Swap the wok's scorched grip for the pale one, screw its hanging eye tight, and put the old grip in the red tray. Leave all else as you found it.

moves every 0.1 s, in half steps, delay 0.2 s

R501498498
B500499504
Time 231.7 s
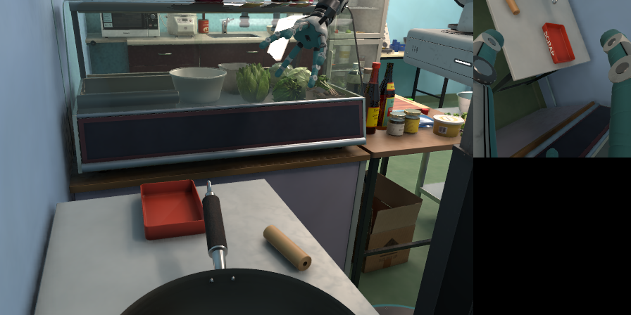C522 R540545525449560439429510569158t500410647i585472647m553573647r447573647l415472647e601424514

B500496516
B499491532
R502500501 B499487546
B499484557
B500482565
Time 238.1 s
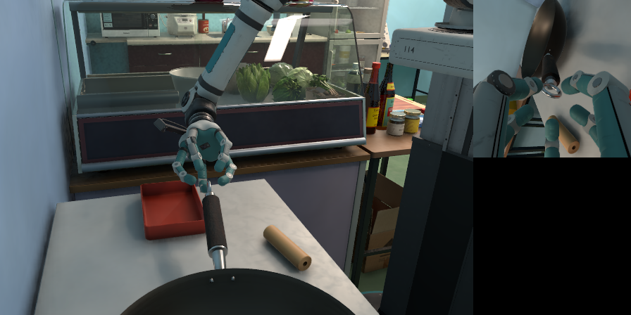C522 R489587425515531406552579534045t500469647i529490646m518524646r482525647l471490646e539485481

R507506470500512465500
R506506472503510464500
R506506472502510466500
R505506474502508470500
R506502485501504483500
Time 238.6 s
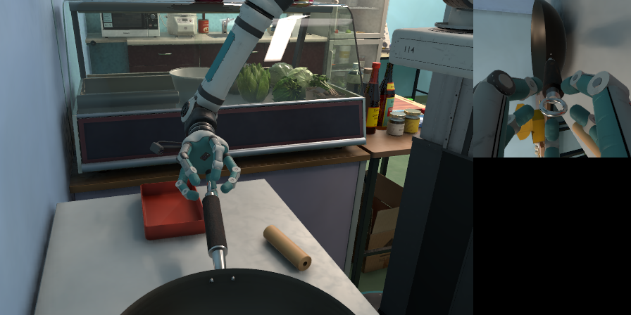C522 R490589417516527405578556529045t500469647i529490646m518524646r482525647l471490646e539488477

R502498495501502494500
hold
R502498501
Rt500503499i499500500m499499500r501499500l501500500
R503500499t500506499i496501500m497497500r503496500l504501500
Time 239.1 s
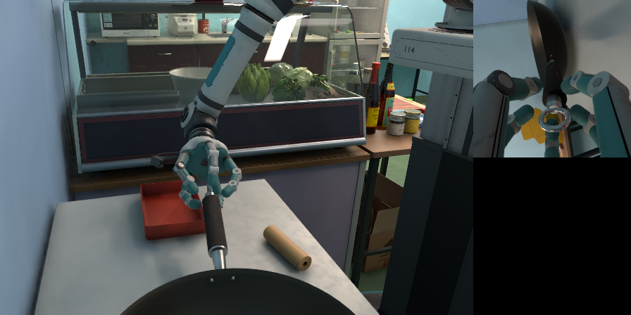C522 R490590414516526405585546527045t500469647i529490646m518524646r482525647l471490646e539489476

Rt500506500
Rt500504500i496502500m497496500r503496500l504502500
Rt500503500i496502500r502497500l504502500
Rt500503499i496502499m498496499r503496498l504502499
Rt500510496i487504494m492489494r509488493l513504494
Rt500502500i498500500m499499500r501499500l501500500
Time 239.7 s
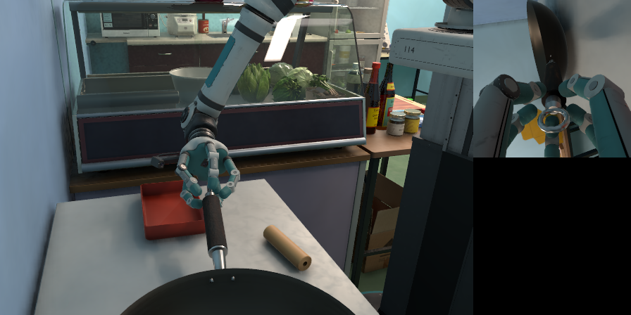C522 R490590414516526405585546527032t500476646i524492646m514520646r486520647l476492646e539489475

Rt500502501i499500502m499499502r500500502l501500502
Rt500500502i501500503m503505503r496505503
Rt500503501i498501501l502501501
Rt500504500i496501500l504501500
Rt500505500i495501500m501501500l505501500
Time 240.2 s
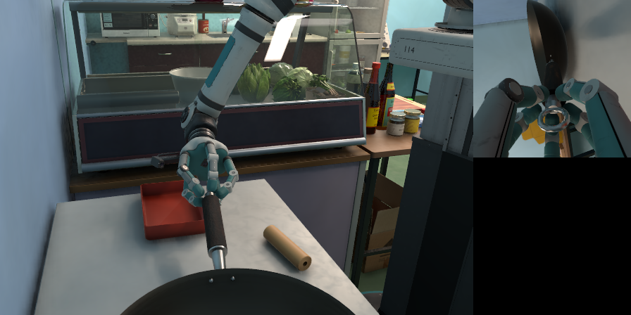C522 R490590414516526405585546527025t500481646i519494647m513518647r487517646l480494647e539489475

Rt500505500i495501500l505501500
Rt500504500i495502500l505502500
Rt500499500i500500499l505502500
Rt500503498i495502497m498496498r503497498l504501497
Rt500508496i488504493m493490495r507490495l511503493
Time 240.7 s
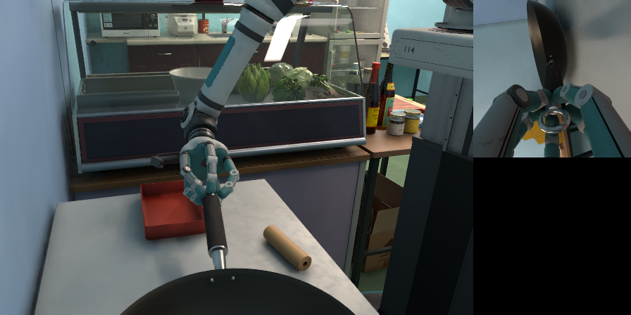C522 R490590414515526405585546527024t500487647i514495647m514519647r486519647l486496647e539489475

Rt500510495i485505492m492488493r509488493l514504491
R502500501499498506500t500509495i486504492m493491494l514504491
R502498501495490537500i486504492m493491494r507491494l515504491
R502498501488480571500t500509495i486504491r508490493l516504490
R502498501486476586500t500510494i484504490m492489493r510489492l517505489
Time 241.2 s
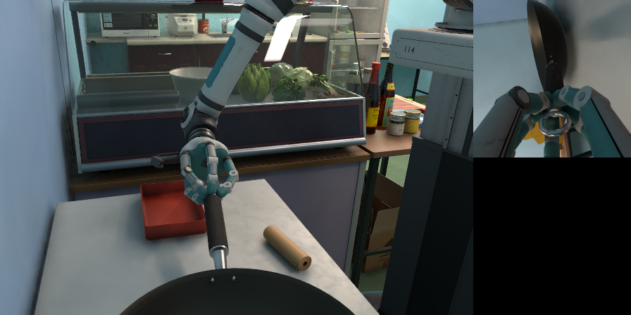C522 R490590413516526405582551527015t500490645i512497646m510515644r489515645l487496646e539489475

R503498503488478582500i483504489m492488492r510488491l518506488
R504498502492486553500
hold
hold
hold
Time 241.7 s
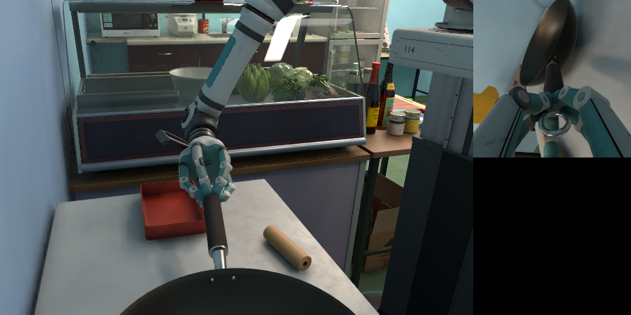C522 R491590413515526405532590530014t500490645i511496645m510514644r489514644l488496646e539489475

R503498503495488541500i485504491m493490494r509490493l515505491
R504498502488478580500t500508495i486503491m493491494r509491493l514505491
R504498502486474595500i487503492m494491495r508492494l513505492
R505498502486474596500t500507496m494492495
R505500502485472598500i488503493l512504493
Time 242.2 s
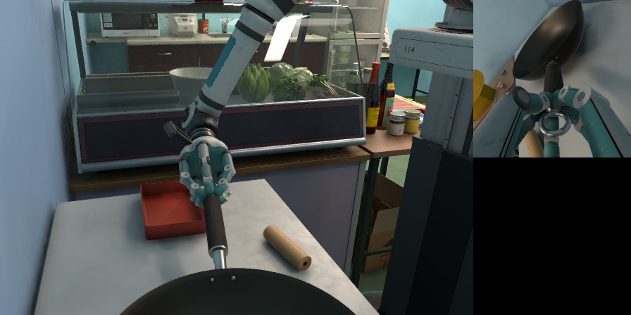C522 R491590413515526405494596525014t500490645i511496645m510515644r489514644l488496646e539489475

R505500502485472598500r507492495
R503500503486474596500
R503500503486474596500m494493495
R503502503486472596500
R503502503486472596500
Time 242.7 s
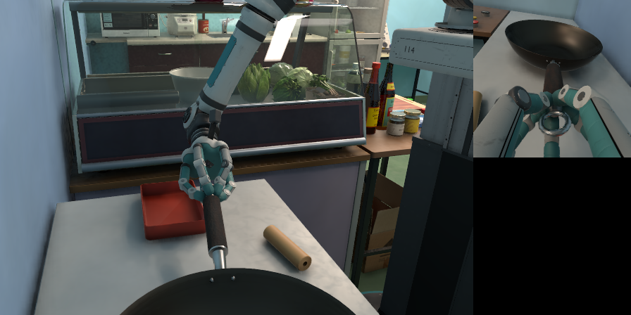C522 R492590414515526405416554502015t500490645i511496646m511515644r489515645l488496646e539488476

R503502503485474598500
R501502503485474598500
R501502503486474596500
R501500503486472596500t499506496i488501493
R499500502486472596500
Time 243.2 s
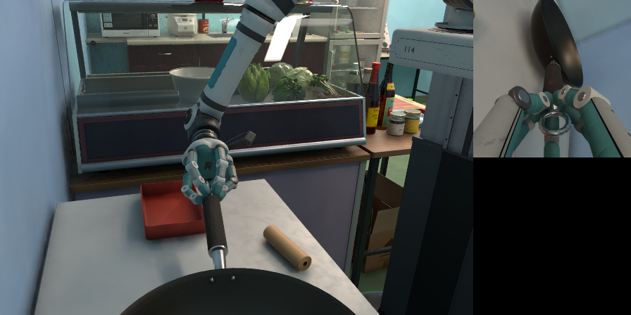C522 R492591414515526405409466476015t500490645i512497646m511515644r489515645l488496646e539489476

R499500502486474596500
R499500502485474598500
R499500502485474598500
R499500502486472596500
R499498502486474590500
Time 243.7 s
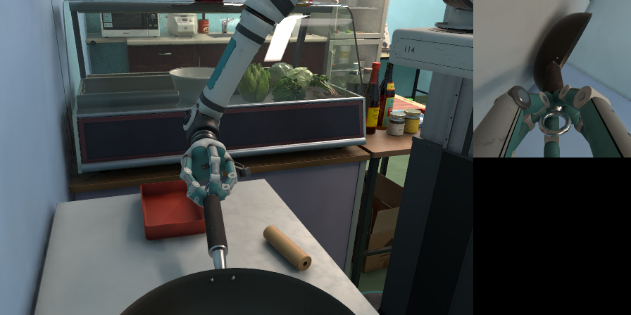C522 R491591414515526405478407471015t500490645i512497646m510515644r489515645l488496646e539490476

R499498502490484557500
hold
hold
hold
Rt499503498i494500497m497496498r504496497l506502497
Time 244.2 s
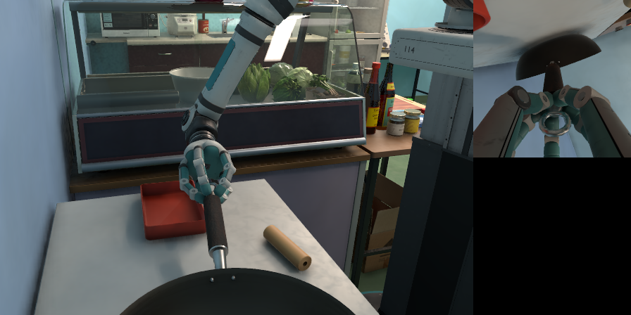C522 R491592414516526405531407480015t500490645i512497645m510515644r489515645l488496646e539491476

R502498501502502496500t500499500i499500500m500499500r500499500l501500500
R502498501501502492500i501500500m500501500r500501500l499500500
R502498501503504484500m500501500
R504498502506512457500t500499499i501500499m500501499r500501499l499500499
R504496502511520426500t500499500r499500500
R504496502515526408500t500497500i503499500m501502500r498502500l497499500
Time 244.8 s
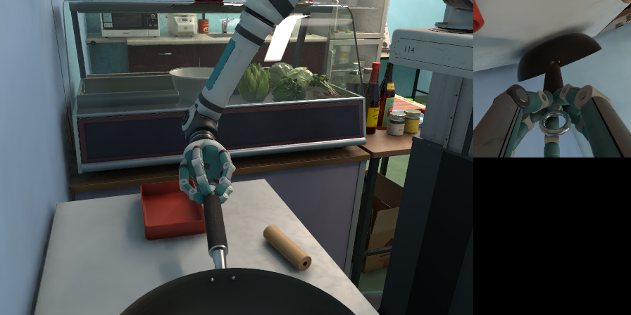C522 R491592414516526405520405477019t500489645i513496646m512517645r488516645l486496646e539490476

R503494499515528402500m502503500
R503494499516528400500m501502500r499501500l498499500
R504496500516528400500m500500499r500499500
R504496502514528399500m499498500r501498500
R502496501514528399500t500499500
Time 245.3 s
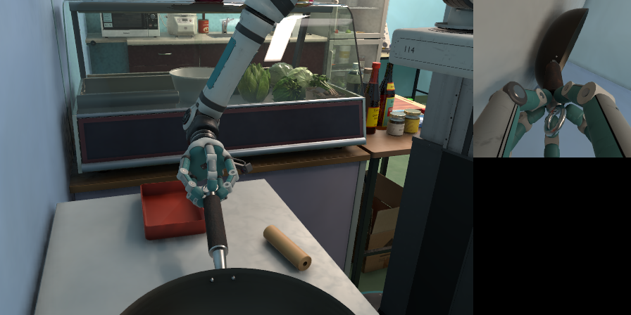C522 R491591414515527405435430470024t500485645i517495646m513519645r486518645l483495646e539489476

R502498501514528399500t500496500i502499500m499499501r501499500l498499500
R503498499516528400500t500497501m499499501r501499500
R503498499516526400500m499498501r502498501
R500496500514528399500m499498500
R500496500514528399500t500499500m499499500r501500500l499500500
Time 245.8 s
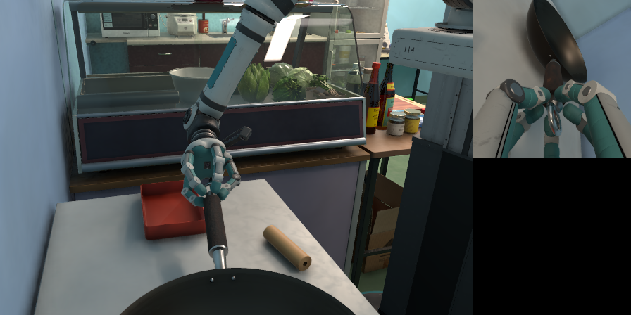C522 R492591414515527405402517489023t500482646i518494646m512517645r488516645l482494646e539489476

R502496501516528400500t500498501i501500501m500500501r500501501l499500501
R502498501517528398500
R502498501515528397500
R500498500514528399500
R500498500516528400500
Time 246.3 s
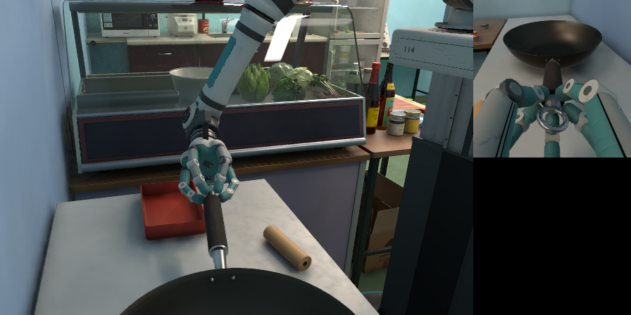C522 R491590414516527405458589518024t500480647i519494647m512516647r488516647l480494646e539489476

R502498501516528400500
R502498501516528400500
R500498500516528400500
R500498500516528400500
R502500501514528399500
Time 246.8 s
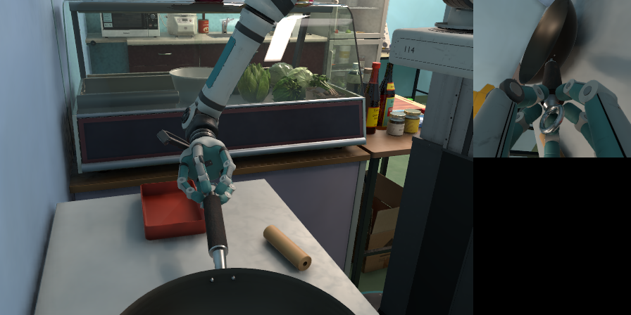C522 R491590414516526405551580531024t500480647i519494647m512516647r488516647l480494647e539489476

R502500501515528397500
R502498501517528398500
R502498501516528400500
R502500501516528400500
R502500501516528400500
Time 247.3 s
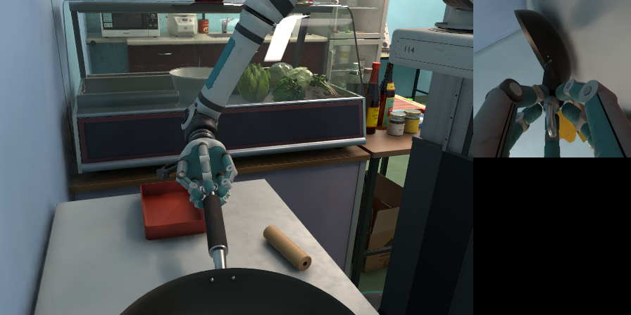C522 R491591414516526405599499516024t500480647i519494647m512516647r488516647l480494647e539490476

R502498501516528400500
R502498501512520429500
R502498501505508469500
hold
hold
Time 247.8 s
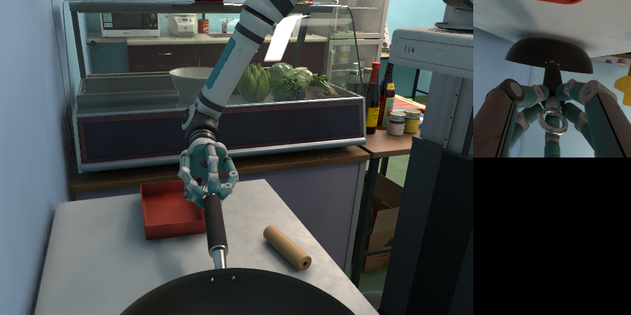C522 R491591414515527405569428491024t500480647i519494647m512516647r488516647l480494647e539490476

R503498499499500502500t500503500i497501500m499498500r502497500l502500500
Rt500506500i494501500m497496500r503495500l505501500
R502498501498500504500i494502500m497496500r504495500
R502498501500498504500t500506500i494502500m497495500r501499499l505502500
R502500501500498504500t500506500i494502500m500500499l505502500
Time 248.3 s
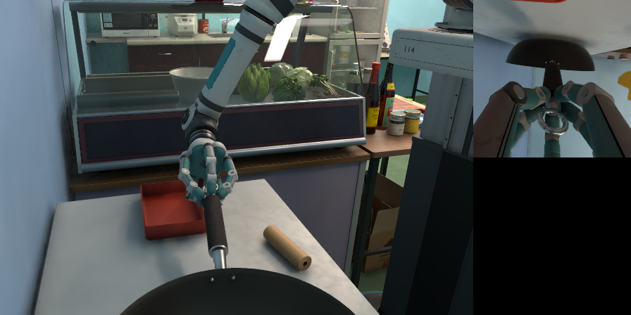C522 R491591414515526405569428492017t500485647i515495647m510514647r490514648l484495647e539490476

R503500499498496514500t500502499i497501498m498497498r503496497l502501499
R503498499492488547500t500504497i493502495m495492495r507490495l506502496
R503496499488478582500t500507495i488503492m491488493r511486492l511503493
R502496501485474598500t500507496i489502494m493490494r511489493l510504494
R502496501484472600500t500507496i488503494m493490494l510506494
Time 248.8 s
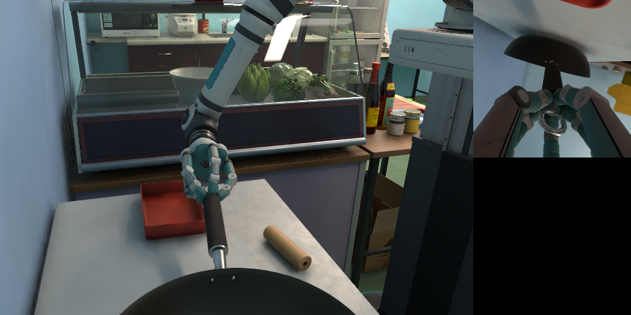C522 R491591414515526405590456502014t500487647i513496647m509513647r489512648l486494647e539490476

R502496501484472600500t500509495i487503493r512489492l511507493
R504498502486472601500t500510494i486504491m492488492r513488490l512508491
R504498502486472601500r513488491l512508492
R504496502484472600500
R502498501484472600500t500509495i486503492
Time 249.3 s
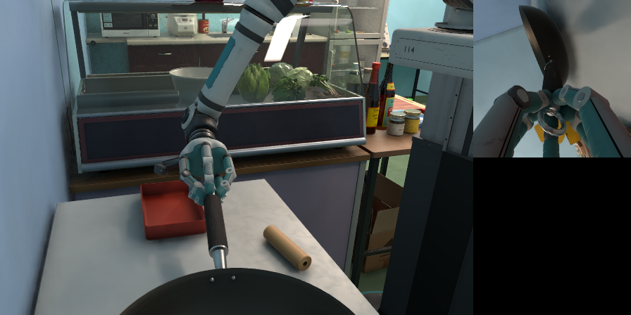C522 R491590414516527405584547527013t500488646i512496646m509512647r489513648l486494646e539489476

R502498501484472600500
R502498501483472602500
R504498502483472602500
R504500502484474600500
R504498502484474600500m491489493r513488491l512509493
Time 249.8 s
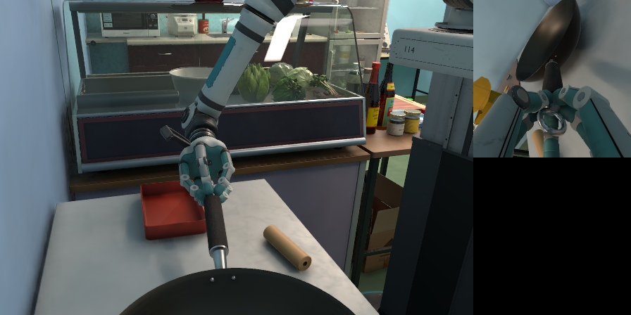C522 R491590414516526405503596527013t500488646i512496647m509512647r490513648l486495646e539489476

R504498502486472601500
R502500501486472601500
R502500501484472600500
R504500502484472600500
R504500502483472602500m490489492l512508492
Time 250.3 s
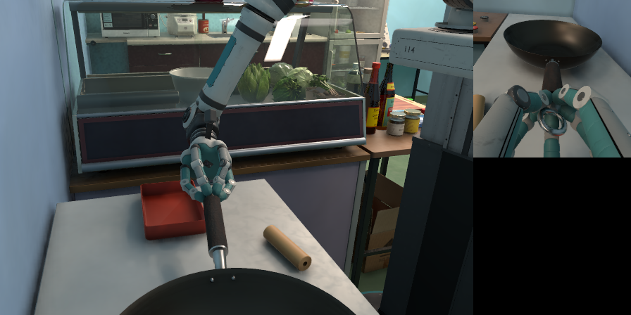C522 R491590414515526405420560504013t500488646i513496647m509512647r490513648l487495646e539489476

R502500501485472603500
R502500501486472601500
R502500501486472601500
R502502501484472600500
R501500503484472600500
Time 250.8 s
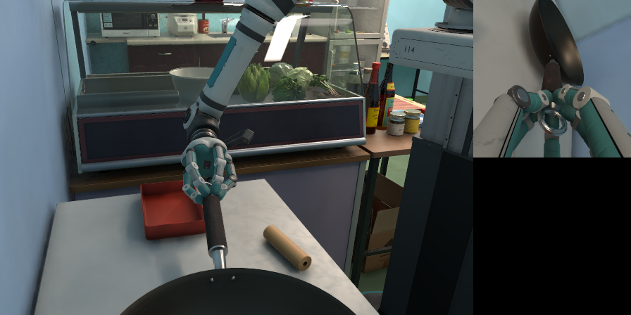C522 R491590414515526405408469477013t500488646i513496647m509512647r490513648l487495646e539489476

R500500500486472601500
R500498500486472601500
R502498501486472601500
R502500501486472601500
R502500501486472601500
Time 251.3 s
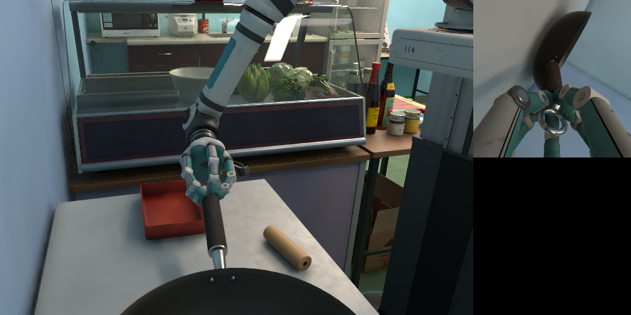C522 R491591414515526405478407471013t500488646i512496647m509512647r490513648l487495646e539490476

R502498501489478574500t500508495m489489491r513488490
R502498501495490535500
hold
hold
Rt500508496i487503492m490490492r512488491l511508492
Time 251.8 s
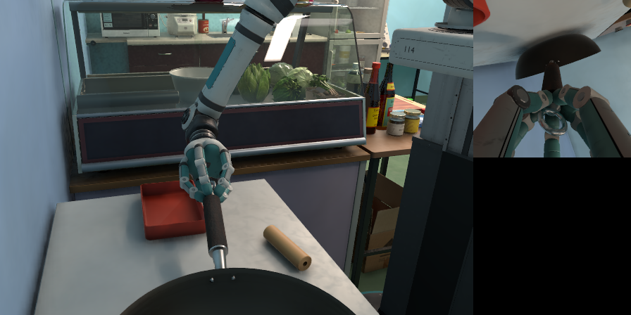C522 R491591414515526405533408480013t500488646i512496647m509512647r490513648l487495646e539490476

R502498501501500498500t500504498i493501496m495495496r506494496l506504496
R502498501500502496500t500500499i500500501m500499500r500500501l500500501
R502498501501502492500t500499500i501500500m500501500r500501500l499500500
R502498501503504484500m500501500
R503498499507512455500t500499500i501500499r500500499l499500499
R502498501511520426500i501499499m500501499r499501499
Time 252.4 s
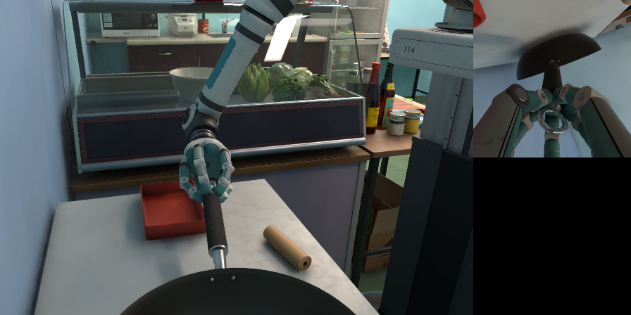C522 R491591415516526405525406478017t500486646i514496647m511514647r489515648l485495647e539490476

R502496501514526410500t500494500i505498500m502504499r497503499l496498500
R502496501515528402500i505498500m502505499r497503499
R503496499516528400500m502503500r499501499l497499500
R503498499516528400500m500500501
R502498501514528399500t500499500m499499500r501499500
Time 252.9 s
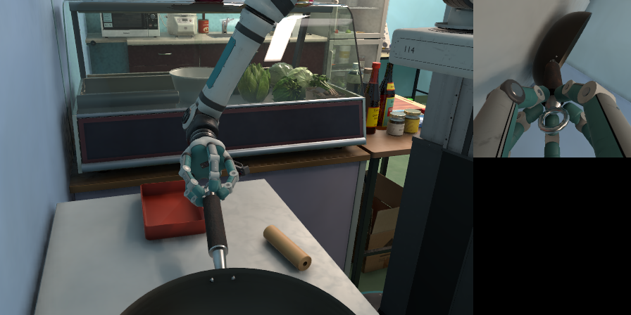C522 R491591415515526405444423470026t500480646i519494646m513518646r487518647l481494646e539489476

R504498502514528399500
R504496502514528399500
R503496499517528398500
R500496500517526398500
R500496500514528399500
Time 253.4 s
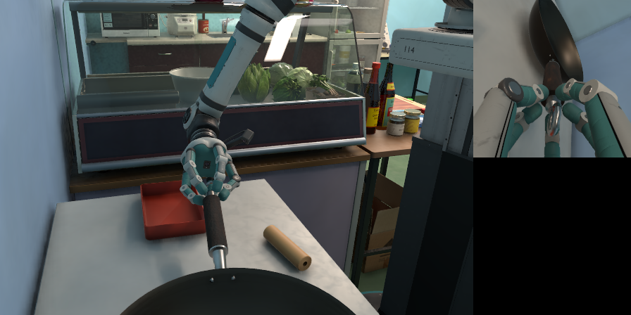C522 R491590415515526405401507486025t500480646i519494647m512517646r488517647l481494646e539489476

R502498501514528399500
R502498501514528399500
R502498501516528400500
R502496501516528400500
R501496498517528398500
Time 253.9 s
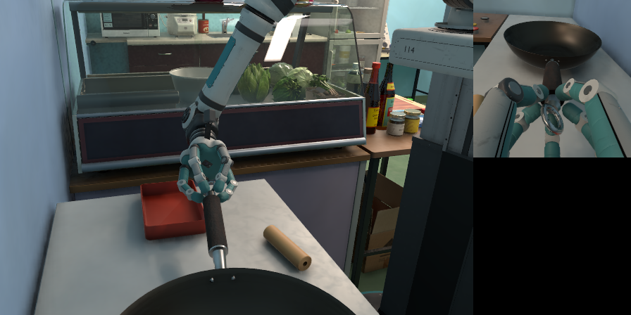C522 R491590415515526405448584515025t500480646i519494647m512517646r488517647l481494646e539489476

R501498498515528397500
R500498500514528399500
R501500503516528400500
R502498501516528400500
R502498501516528400500
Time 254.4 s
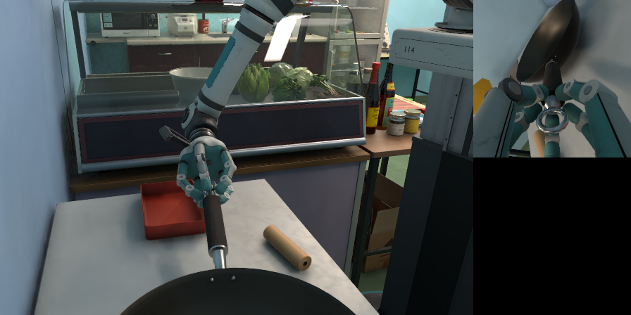C522 R491590414516526405543585530025t500480646i519494647m512517646r488517647l481494646e539489476

R500498500516528400500
R500500500517528398500
R502500501515528397500
R502500501514528399500
R502498501516528400500
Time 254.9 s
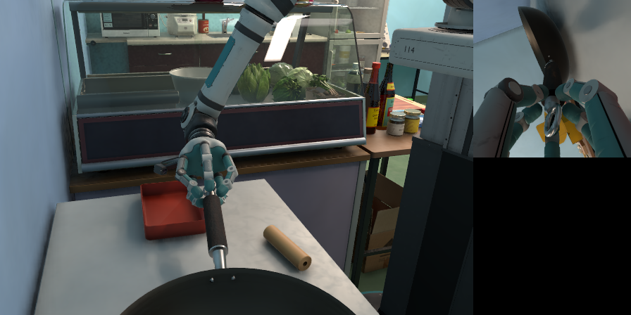C522 R491590414516526405598508518025t500480646i519494647m512517646r488517647l481494646e539490476

R502498501516528400500
R502498501516528400500
R504500502512520429500
R502498501505508469500
R502498501
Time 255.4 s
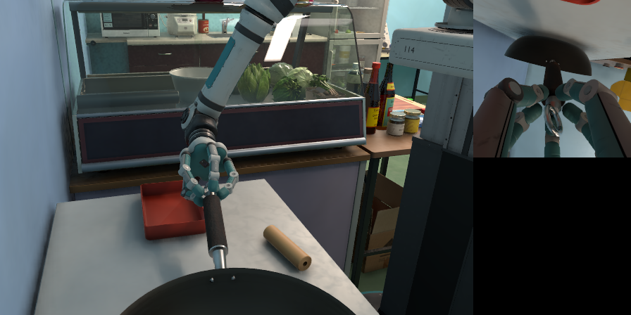C522 R491591415515526405571430492025t500480646i519494647m512517646r488517647l481494646e539490476

hold
Ri499500500r501499500
Rt500504500i496501500m498497500r503496500l503501500
R503498499499500502500t500505500i495502500m497496500r503495500l504502500
Rt500505500i495502500r503495500l504502500
R502498501501500503500t500505500i495502500m497496500r500499499l505502500
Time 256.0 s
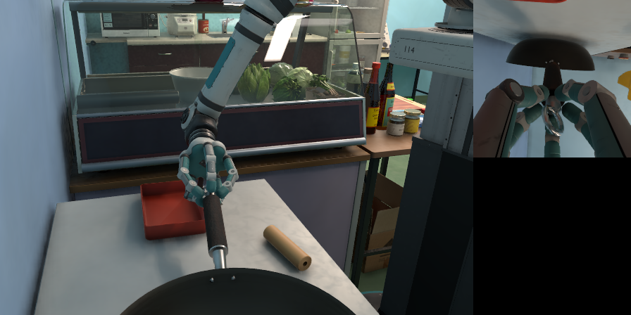C522 R491591414515526405569428491020t500483647i517494647m511515647r489515647l483494647e539490476

R502498501499498506500t500505500i495502500m500500499r500500499l505501500
R503498499499498508500t500501499i498501499m499498499r502498498l501500499
R503498499495490535500t500504497i494502496m496494496r506492496l506502496
R503498499489480574500t500507495i489503493m492489493r509488493l510503493
R500496500484474596500t500510495i486504492m491487492r511487492l513505492
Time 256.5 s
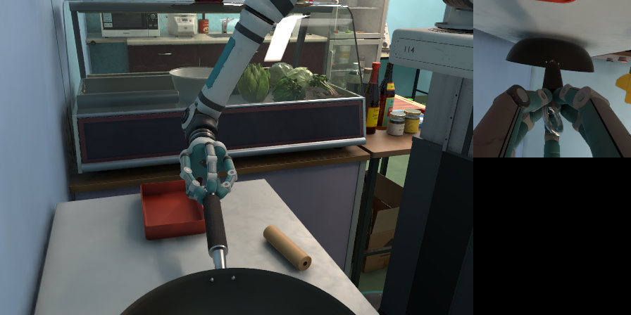C522 R491591414515526405578437495016t500486646i514496647m510514647r489514647l486495647e539490476

R500496500484472600500t500509495i486503492l512507492
R502496501486472601500i486502492m493488493r511489492
R502496501484472600500l511508493
R502496501484472600500
R504496502484474600500
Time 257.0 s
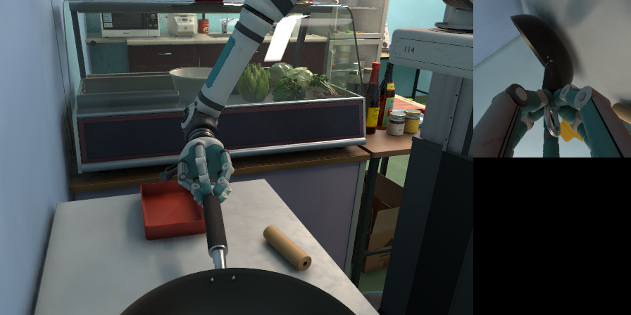C522 R490590414516526405595524522014t500487646i513497646m508513646r490512647l487494646e539490476

R504496502484474600500
R504498502483472602500
R504498502485472603500
R504498502486472601500i486501492m494487493r512490492l511509493
R504498502484472600500
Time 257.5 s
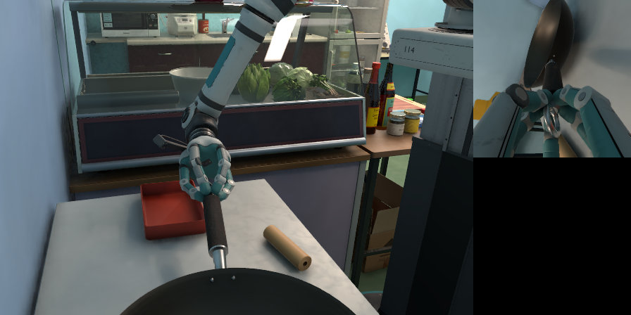C522 R491590414515526405528591530014t500487646i513497646m508513646r490512647l487495646e539489476

R504498502484472600500
R504500502484472600500
R502500501484472600500
R501500503486472601500m492489492r510489492
R502500501486472601500
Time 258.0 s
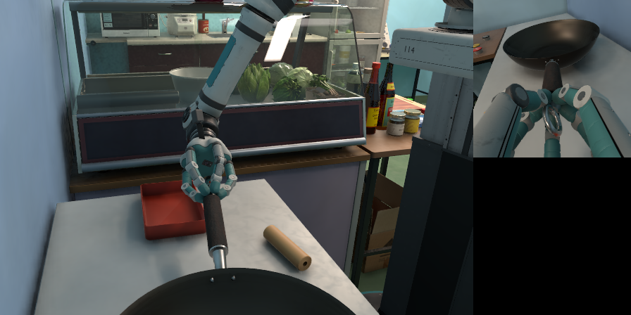C522 R491590414515526405437577511014t500486646i513495647m510512647r491513647l487496646e539489476

R504500502484472600500
R504500502484472600500
R502500501485472603500
R502498501485472603500
R501500503484472600500
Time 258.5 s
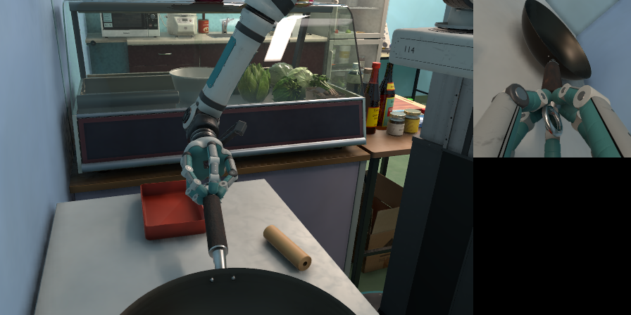C522 R491590415515526405402493483014t500486646i513495647m510512646r491513647l487496646e539489476

R501500503484472600500m491489492r508488492l511507493
R501500503486472601500
R500498500486472601500
R500498500486472601500
R501498503484472600500
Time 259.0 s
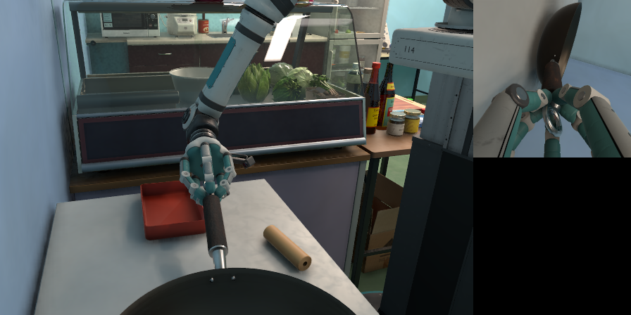C522 R491590415516526405455416470014t500487646i513496646m510513646r491513647l487496646e539490476

R501498503484472600500
R502498501488478587500
R502498501494488548500
R502498501498496514500
hold
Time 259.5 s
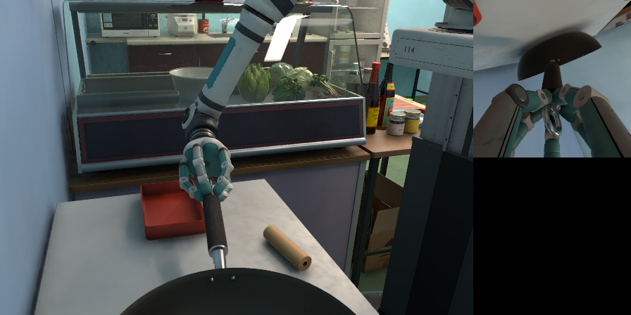C522 R491590415515526405532407479014t500487646i513496646m509513646r491513647l486496646e539489476

hold
R502498501501500498500t500505497i491502495m495493496r506493496l507504496
R501498503500502496500t500501499i498500499m499499499r501499499l501501499
R502498501501502492500t500499500i501500500m500501500r500501500l499500500
R502498501503504484500
R502498501507512455500t500499500i501500500m500500499r500500499l499500500
